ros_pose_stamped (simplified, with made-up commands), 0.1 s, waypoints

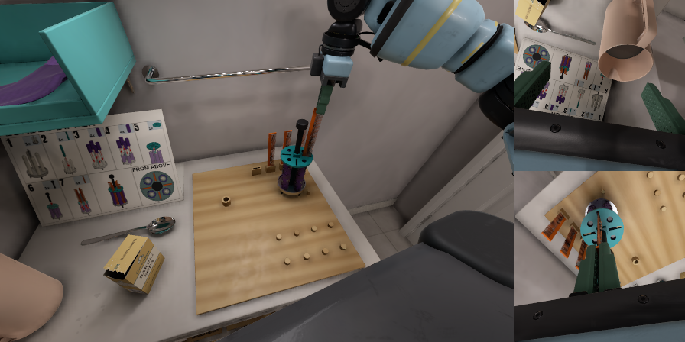R 531 -344 323, 2 3 -100, -87 48 0, 3. L 355 348 361, 43 0 -90, 0 100 0, 110. Base. Camera 166 -29 562, 65 -26 -71, -37 -93 0
right_pose: {position: {x: 0.5314, y: -0.3438, z: 0.3233}, orientation: {x: -0.508, y: 0.861, z: 0.009, w: 0.015}}
right_gripper: {position: 0.0027}
left_pose: {position: {x: 0.3552, y: 0.3482, z: 0.3612}, orientation: {x: 0.000, y: 0.976, z: 0.002, w: 0.219}}
left_gripper: {position: 0.1100}
base: {forward: 0.0000, left: 0.0000, turn_left: 0.000}

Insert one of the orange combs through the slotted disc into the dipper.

right_pose: {position: {x: 0.5316, y: -0.3441, z: 0.2833}, orientation: {x: -0.508, y: 0.861, z: 0.007, w: 0.017}}
right_gripper: {position: 0.0000}
left_pose: {position: {x: 0.3551, y: 0.3477, z: 0.3600}, orientation: {x: 0.000, y: 0.976, z: 0.000, w: 0.216}}
base: {forward: -0.0001, left: -0.0002, turn_left: 0.000}
